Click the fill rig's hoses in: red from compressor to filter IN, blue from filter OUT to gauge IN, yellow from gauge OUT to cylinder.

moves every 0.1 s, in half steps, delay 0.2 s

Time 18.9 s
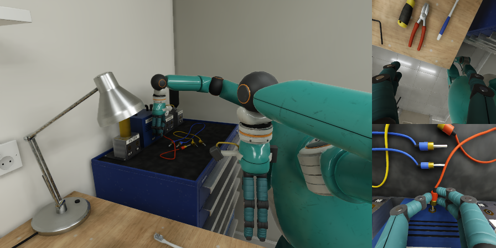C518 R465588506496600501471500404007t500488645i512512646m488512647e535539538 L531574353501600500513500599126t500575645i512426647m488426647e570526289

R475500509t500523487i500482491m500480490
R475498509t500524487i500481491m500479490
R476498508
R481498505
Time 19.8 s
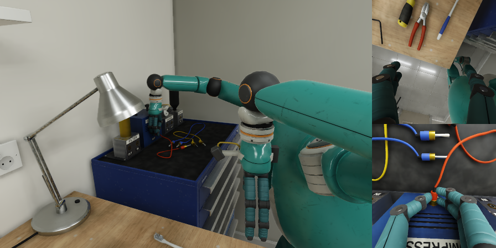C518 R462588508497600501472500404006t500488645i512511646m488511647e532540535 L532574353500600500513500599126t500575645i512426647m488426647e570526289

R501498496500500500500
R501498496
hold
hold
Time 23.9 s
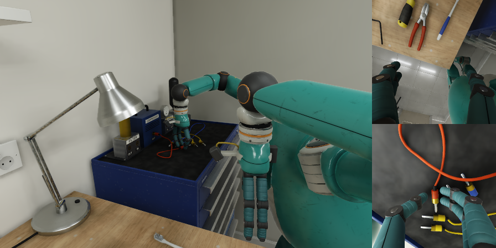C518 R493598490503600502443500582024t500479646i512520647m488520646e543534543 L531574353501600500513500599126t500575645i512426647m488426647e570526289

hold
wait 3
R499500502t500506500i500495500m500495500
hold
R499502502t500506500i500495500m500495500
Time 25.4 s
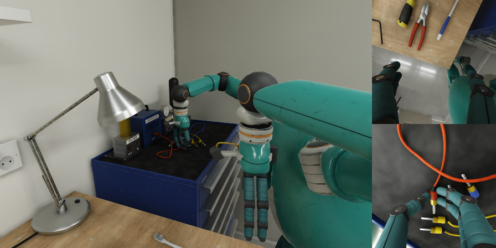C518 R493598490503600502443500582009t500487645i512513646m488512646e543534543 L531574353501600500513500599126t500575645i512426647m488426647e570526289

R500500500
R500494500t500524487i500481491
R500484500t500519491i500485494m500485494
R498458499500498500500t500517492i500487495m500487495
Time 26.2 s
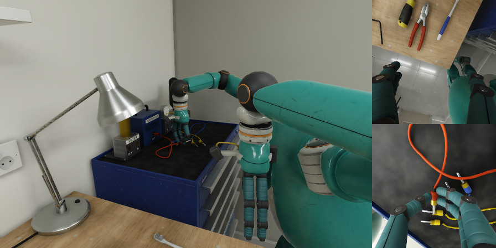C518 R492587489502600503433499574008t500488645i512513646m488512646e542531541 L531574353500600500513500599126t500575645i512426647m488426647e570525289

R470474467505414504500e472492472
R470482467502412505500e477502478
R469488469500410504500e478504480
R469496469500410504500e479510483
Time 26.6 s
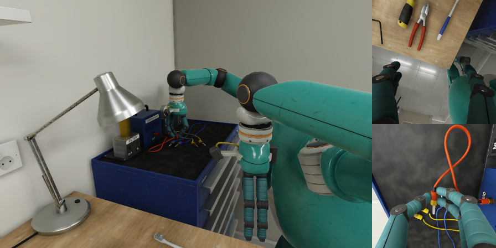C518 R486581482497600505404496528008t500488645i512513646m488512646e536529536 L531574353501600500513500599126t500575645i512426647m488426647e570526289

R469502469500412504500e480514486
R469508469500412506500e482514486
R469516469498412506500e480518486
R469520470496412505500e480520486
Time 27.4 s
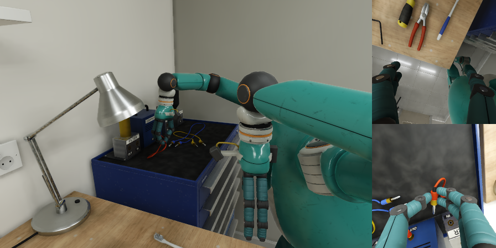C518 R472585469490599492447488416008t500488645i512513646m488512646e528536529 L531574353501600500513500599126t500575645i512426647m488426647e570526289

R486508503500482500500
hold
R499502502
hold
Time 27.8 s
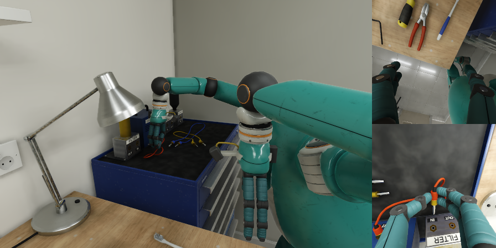C518 R468587469492599490466488407008t500488645i512513646m488512646e526539527 L531574353501600500513500599126t500575645i512426647m488426647e570526289

R500500500
hold
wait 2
R487500506
R474500511
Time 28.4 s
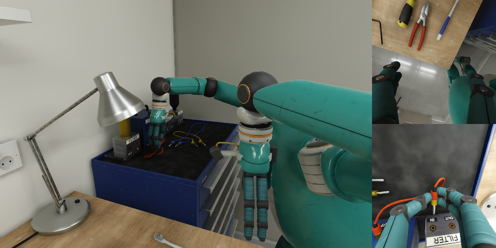C518 R468588469492599490466488407008t500488645i512513646m488512646e526539528 L531574353501600500513500599126t500575645i512426647m488426647e570526289

R465500518
R460500521
R462500519
R469500514
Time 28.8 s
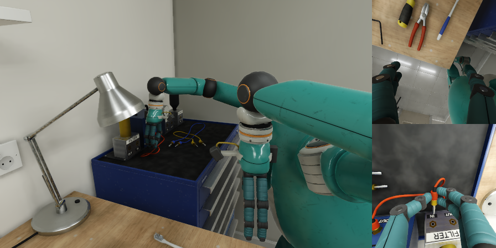C518 R462588472492599490466488407008t500488645i512513646m488512646e524540525 L531574353501600500513500599126t500575645i512426647m488426647e570526289

R474500511
R475500509t500516493m500486494
R474500511
R473498513
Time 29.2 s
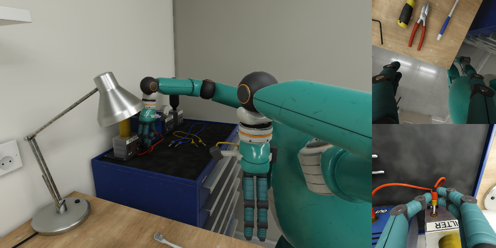C518 R456588475492599490466488407008t500488645i512513646m488512646e522541522 L531574353501600500513500599126t500575645i512426647m488426647e570526289

R474498511
R474498511t500519491i500484493m500485493
R474500511t500522489i500482492m500483492
R474500511t500525487i500480490m500481491
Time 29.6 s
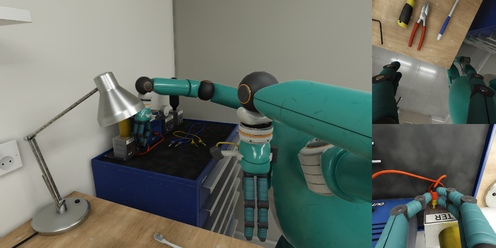C518 R451588477493599490467488406008t500487645i512512646m488512646e520541519 L531574353500600500513500599126t500575645i512426647m488426647e570526289

R481498510
Rt500524487
hold
hold
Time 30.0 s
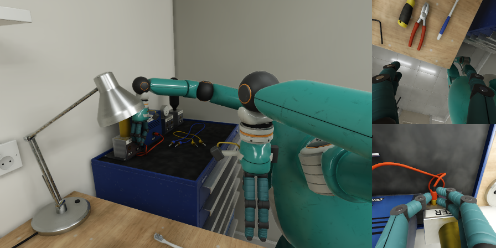C518 R449588478493599490467488406007t500488645i512512646m488511646e519542517 L531574353500600500513500599126t500575645i512426647m488426647e570526289

R495498502e500488500
R501498498499500502500
R501498498
R501498496500500500500
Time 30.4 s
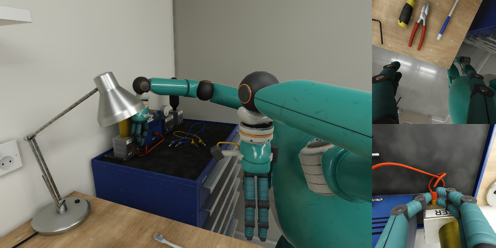C518 R449588478492599490467488406007t500488645i512512646m488511646e519540518 L531574353500600500513500599126t500575645i512426647m488426647e570526289

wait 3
R501498498t500513495i500490496m500490496
R499498497t500499500i500499500m500499500
Rt500499500i500501500m500501500
R498496499t500498500i500503500m500503500
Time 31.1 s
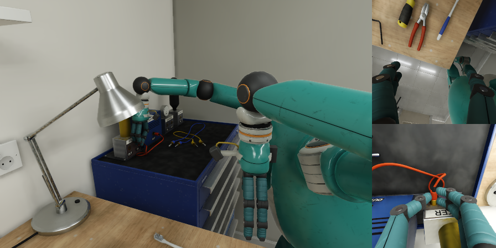C518 R449588478493599490467488406008t500487645i512512646m488511646e519540518 L531574353501600500513500599126t500575645i512426647m488426647e570526289

R500494500t500498499i500504500m500504500
R505488498t500495499i500506500m500507500
R518470492502500501500t500494499m500507500
R534456490504494500500t500496500i500504500m500505500
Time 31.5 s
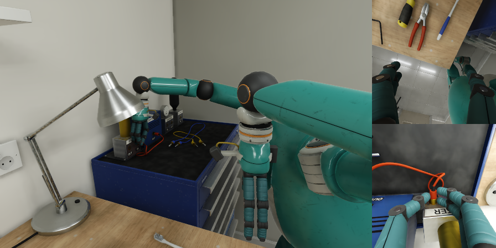C518 R449587477492599490467488406014t500483646i512515646m488514646e519540518 L531574353501600500513500599126t500575645i512426647m488426647e570526289

R553464502505470498500
R568484518508442497500
R564498538510422497500
R551504550507410498500e538504551
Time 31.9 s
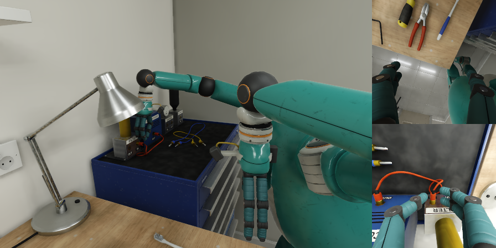C518 R458580477494600493481492402024t500479645i512519646m488520646e524536524 L531574353501600500513499599126t500575645i512426647m488426647e570526289

R544508556504408500500e538502550
R542508557504408500500
R541510559506408502500
R541516559506412502500
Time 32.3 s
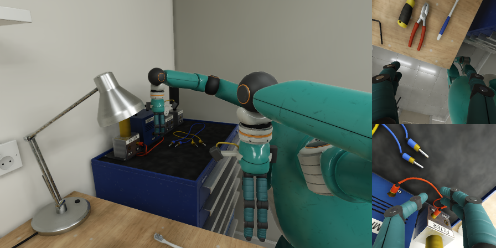C518 R469580488498600495545497411024t500479645i512520646m488520646e532537534 L531574353501600500513499599126t500575645i512426647m488426647e570526289

R539524554504426501500
R533530543502444501500
R521524528500468500500
R509514514500486500500
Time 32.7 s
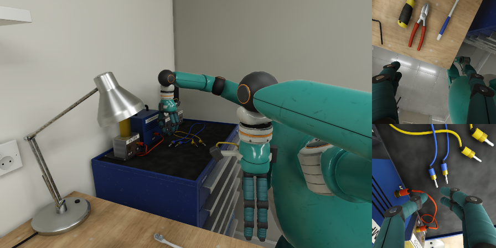C518 R478585500498600497587500451024t500479645i512520646m488520646e541540544 L531574353501600500513499599126t500575645i512426647m488426647e570526289

hold
hold
R500500500
hold
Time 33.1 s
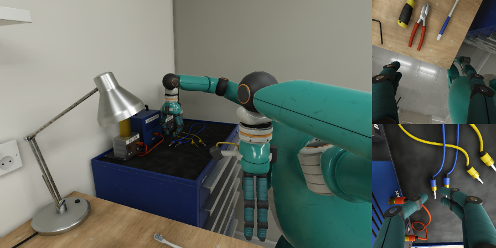C518 R480587503498600497592500460024t500479645i512520646m488520646e543541545 L531574353501600500513500599126t500575645i512426647m488426647e570526289

hold
R501508503
R502516507500502500500
R500530511500504500500e510506508
R499538513500504500500e510506508
R501538509
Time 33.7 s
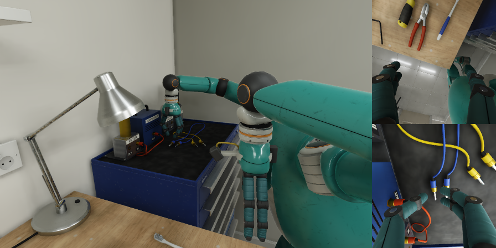C518 R480590504498600497591500459024t500479645i512520646m488520646e544542546 L531574353501600500513500599126t500575645i512426647m488426647e570526289

R500532504
R500522500
R500512500
R500504500
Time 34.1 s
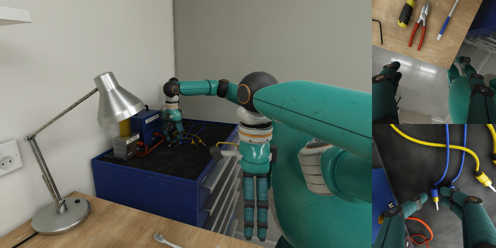C518 R480597505498600497591500458024t500479645i512520646m488520646e545544547 L531574353501600500513500599126t500575645i512426647m488426647e570526289

hold
hold
hold
hold
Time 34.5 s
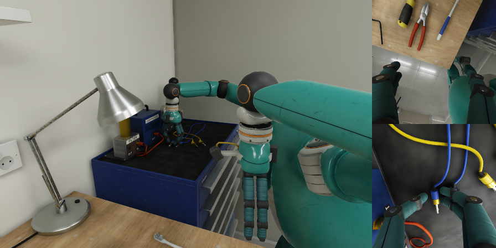C518 R480598505498600497591500458024t500479645i512520646m488520646e545544547 L531574353501600500513500599126t500575645i512426647m488426647e570526289

R501500498500502500500t500504500i500496500m500496500
R503500497
R503502499500502500500t500504500m500496500
R500504500t500504500i500496500m500496500
R500504500t500504500i500496500m500496500
Rt500504500m500496500
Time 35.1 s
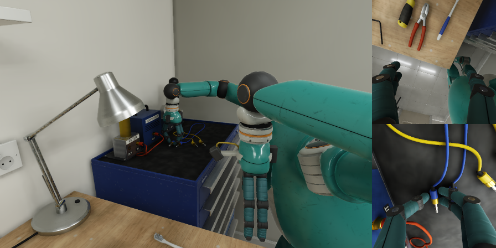C518 R481598505498600497590500457017t500483645i512516646m488516646e545544547 L531574353501600500513500599126t500575645i512426647m488426647e570526289

Rt500502500i500496500m500499500
Rt500499500i500496500m500501500
Rt500501500i500501500m500499500
Rt500510496i500494498m500491497
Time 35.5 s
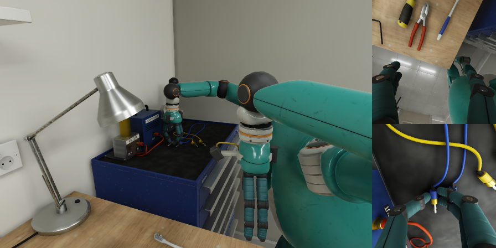C518 R480598505498600497590500457012t500485646i512513646m488515647e545544547 L531574353501600500513500599126t500575645i512426647m488426647e570526289

Rt500520491i500487495m500484494
R500500500t500526486i500481491m500480491
R500496500
R500486500i500481491m500480491
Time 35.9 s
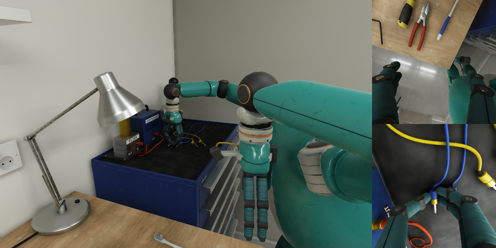C518 R481598505498600497590500457009t500487645i512512646m488513646e545544547 L531574353501600500513500599126t500575645i512426647m488426647e570526289

R499460497500502500500
R497436490499508502500t500523488
R487432456501534503500
R478444420503560503500e453470456
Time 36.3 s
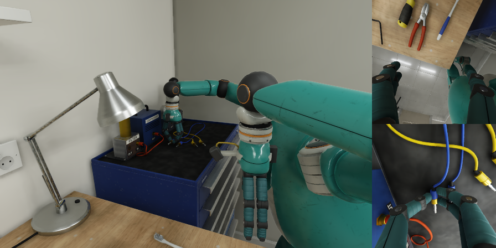C518 R480592504498600497590500455008t500488644i512512646m488513646e544542546 L531574353501600500513500599126t500575645i512426647m488426647e570526289

R471458398505578504500
R470470391507584505500
R469488389507586505500
R469502389507588503500
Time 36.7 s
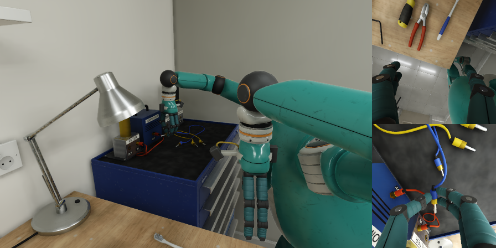C518 R476581487495600501561504421008t500488644i512512646m488513646e532536534 L531574353501600500513500599126t500575645i512426647m488426647e570526289

R468516391506588502500e436488395
R467524399506582502500
R466526428506570502500
R469526460503554499500
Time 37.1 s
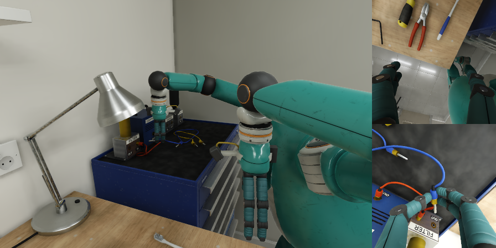C518 R469583464497599510502510401008t500488644i512512646m488513646e518534512 L531574353501600500513500599126t500575645i512426647m488426647e569526289

R475518486500534500500
R486512499499516502500
R493504502499506502500
hold
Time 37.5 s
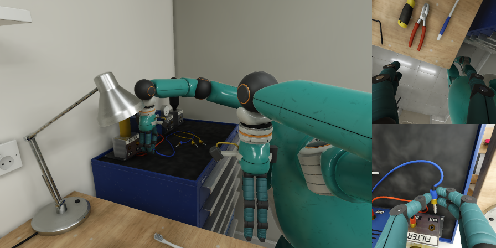C518 R463587456501599512467512406008t500488644i512512646m488513646e514537503 L531574353501600500513500599126t500575645i512426647m488426647e570526289

hold
hold
hold
R491500505
R479500509500502500500
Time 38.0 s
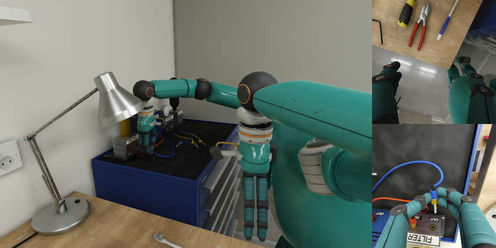C518 R462588456501599512466512407008t500488644i512512646m488513646e514537503 L531574353501600500513500599126t500575645i512426647m488426647e570526289

R469500514500508500500
R463500518502510501500
R466500516501510503500
R469500514501508503500
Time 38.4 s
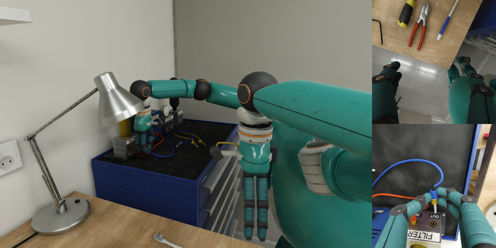C518 R457587459501599512463512408008t500488644i512512646m488513646e513538500 L531574353501600500513500599126t500575645i512426647m488426647e570526289

R474500511
R479500511
R479500509500500500500
R477500508
